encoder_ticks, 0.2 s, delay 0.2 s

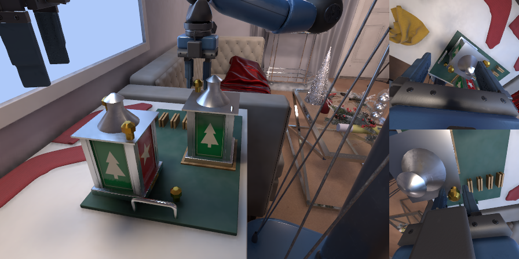R joints -6 -5 112 0 -107 -66, 398 -180 977, 0 0 -100, 95 -30 0, 36. L joints -14 37 73 1 -108 -155, 630 73 1097, 3 -2 -100, 18 -98 3, 94. Torso joints 845. Base. Camera 439 402 1179, -5 -86 -51, -100 6 0
1975,1989,3320,2048,835,1296,36,1886,2472,2882,2058,815,282,94,845,0,0,2048

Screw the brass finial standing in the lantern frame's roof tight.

1975,1991,3320,2049,833,711,36,1886,2472,2882,2058,815,282,94,845,0,0,2048
